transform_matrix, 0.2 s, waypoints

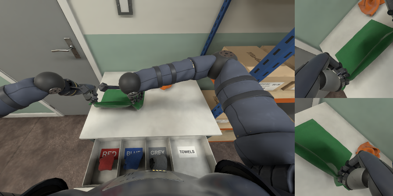R 447 41 923, -12 1 -99, 99 -5 -12, 0, tips 15 39 125, 22 53 126, 4 51 127, -12 47 121, -28 49 109. L 464 253 924, -11 3 -99, -95 27 12, 0, tips 13 -39 125, 21 -52 126, 5 -52 126, -13 -47 121, -27 -49 110. Base. Head -5 52. Camera 125 -7 1354, 61 -5 -79, -9 -100 0
right matrix: 0.046 0.992 -0.116 0.447 0.999 -0.046 0.007 0.041 0.001 -0.116 -0.993 0.923; gripper: 0.000; thumb: 0.015 0.039 0.125; index: 0.022 0.053 0.126; middle: 0.004 0.051 0.127; ring: -0.012 0.047 0.121; little: -0.028 0.049 0.109
left matrix: -0.275 -0.955 -0.113 0.464 -0.961 0.273 0.033 0.253 -0.001 0.118 -0.993 0.924; gripper: 0.000; thumb: 0.013 -0.039 0.125; index: 0.021 -0.052 0.126; middle: 0.005 -0.052 0.126; ring: -0.013 -0.047 0.121; little: -0.027 -0.049 0.110
base: 0.000 0.000 0.000
head: -0.088 0.907

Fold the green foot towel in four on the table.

right matrix: 0.047 0.989 -0.142 0.459 0.999 -0.046 0.009 0.039 0.002 -0.143 -0.990 0.926; thumb: 0.020 0.077 0.105; index: 0.019 0.032 0.116; middle: 0.005 0.038 0.120; little: -0.028 0.050 0.109
left matrix: -0.274 -0.952 -0.138 0.478 -0.962 0.271 0.040 0.251 0.000 0.144 -0.990 0.928; thumb: 0.020 -0.079 0.104; index: 0.019 -0.031 0.116; middle: 0.005 -0.040 0.119; ring: -0.013 -0.047 0.122
head: -0.086 0.907
